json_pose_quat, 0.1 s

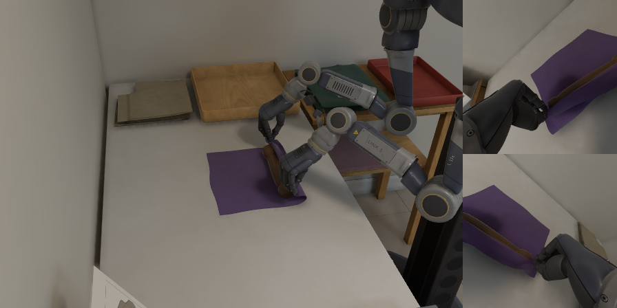R 422 -257 67, -1 0 -100, 100 -1 -1, 0, tips 15 44 123, 22 49 125, 4 50 125, -12 47 122, -27 49 109. L 424 -13 65, -1 0 -100, -100 1 1, 0, tips 17 -36 124, 22 -49 125, 2 -46 125, -12 -47 122, -28 -48 109. Base. Camera 778 988 912, -15 -80 -58, -98 18 0
{"right": {"position": [0.422, -0.257, 0.067], "rotation": [0.004, -0.710, -0.704, 0.004], "gripper": 0.000, "thumb": [0.015, 0.044, 0.123], "index": [0.022, 0.049, 0.125], "middle": [0.004, 0.050, 0.125], "ring": [-0.012, 0.047, 0.122], "little": [-0.027, 0.049, 0.109]}, "left": {"position": [0.424, -0.013, 0.065], "rotation": [0.002, 0.703, -0.712, -0.005], "gripper": 0.000, "thumb": [0.017, -0.036, 0.124], "index": [0.022, -0.049, 0.125], "middle": [0.002, -0.046, 0.125], "ring": [-0.012, -0.047, 0.122], "little": [-0.028, -0.048, 0.109]}, "base": [0.000, 0.000, 0.000]}

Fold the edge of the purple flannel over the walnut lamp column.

{"right": {"position": [0.444, -0.256, 0.064], "rotation": [0.023, -0.710, -0.704, 0.016], "thumb": [0.019, 0.069, 0.110], "index": [0.019, 0.032, 0.117], "middle": [0.005, 0.040, 0.120], "little": [-0.028, 0.049, 0.109]}, "left": {"position": [0.445, -0.012, 0.062], "rotation": [0.022, 0.702, -0.711, -0.018], "thumb": [0.019, -0.065, 0.111], "index": [0.018, -0.031, 0.117], "middle": [0.005, -0.038, 0.120]}}
